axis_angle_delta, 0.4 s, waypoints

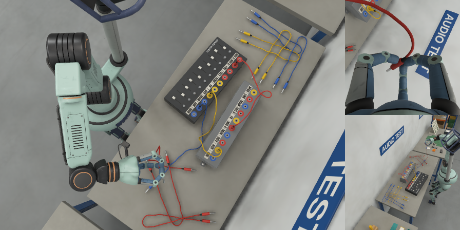R 391 -106 1296, 73 58 -37, 39 8 92, 8, tips 0 -17 131, 7 7 130, -7 6 131. Base. Camera 418 -96 2143, -11 17 -98, 84 54 0

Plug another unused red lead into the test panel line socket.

position: 5.3 13.2 -5.4; rotation: 0.89 0.45 -0.03 18.9; gripper: 0.1; thumb: 0.0 1.6 -1.1; index: -0.8 -1.6 -1.3; middle: 0.4 -1.3 -0.8
base: 0.0 0.0 0.0
